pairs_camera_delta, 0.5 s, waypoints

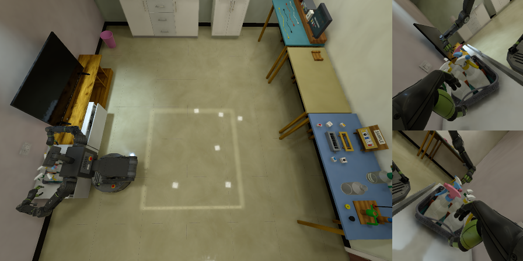R -1688 193 1944, -6 65 76, 2 76 -65, 46, tips 15 16 124, 24 77 125, 6 78 125, -10 40 66, -22 39 60. L -1683 654 1760, -6 5 100, 1 100 -5, 46, tips 15 -16 124, 24 -78 125, 6 -78 125, -10 -40 66, -22 -39 59. Base. Camera 2482, 2 -38 -93

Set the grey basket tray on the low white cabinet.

R: position x=+0 y=-7 z=-3 rotation rx=+0.0 ry=+0.0 rz=-0.1 grip=+1 thumb thumb_x=+0 thumb_y=+0 thumb_z=+0 index index_x=+0 index_y=+0 index_z=+0 middle middle_x=+0 middle_y=+0 middle_z=+0 ring ring_x=+0 ring_y=+0 ring_z=+0 little little_x=+0 little_y=+0 little_z=+0 | L: position x=+0 y=+3 z=-8 rotation rx=-0.1 ry=+0.1 rz=+0.0 grip=-1 thumb thumb_x=+0 thumb_y=+0 thumb_z=+0 index index_x=+0 index_y=+0 index_z=+0 middle middle_x=+0 middle_y=+0 middle_z=+0 ring ring_x=+0 ring_y=+0 ring_z=-1 little little_x=+0 little_y=+0 little_z=+0 | base forward=+0 left=+0 turn_left=+0.0
